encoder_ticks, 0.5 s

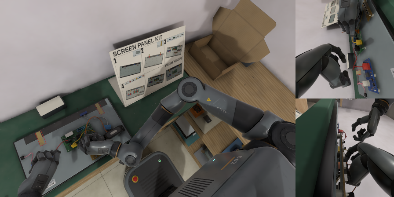R joints 80 6 -119 87 -27 -70 78, 469 242 43, 91 9 -41, 8 92 39, 1, tips 16 35 107, 25 58 108, 6 45 64, -14 43 56. L joints -39 50 24 133 83 -34 -81, 457 403 97, 73 19 -66, -41 89 -19, 12, tips 17 -26 108, 26 -67 109, 6 -43 75, -13 -40 67. Torso joints 618. Base. Camera 280 196 733, 27 -38 -89, -54 -82 18
2956,2111,700,3043,1745,1247,2937,1,16,35,107,25,58,108,6,45,64,-14,43,56,1610,2614,2320,3561,2989,1657,1130,12,17,-26,108,26,-67,109,6,-43,75,-13,-40,67,618,0,0,2048

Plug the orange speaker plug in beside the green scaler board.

2930,2115,709,3031,1718,1249,2936,0,19,47,101,24,45,101,6,45,64,-13,42,57,1610,2615,2321,3563,2988,1656,1135,12,17,-26,108,26,-67,110,6,-43,75,-13,-40,66,616,0,0,2048
